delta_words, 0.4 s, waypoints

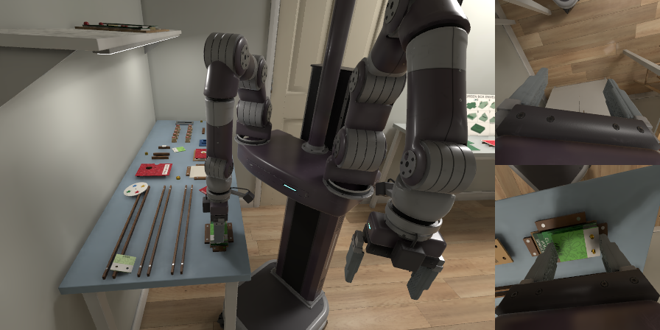R -58 547 580, 0 100 -1, 13 -1 -99, 70. L 253 367 282, 0 100 0, 96 0 -26, 94. Base. Camera 586, 3 48 88, 100 -6 0

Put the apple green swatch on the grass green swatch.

R right 1 down 9 close 6 L right 0 B500500500
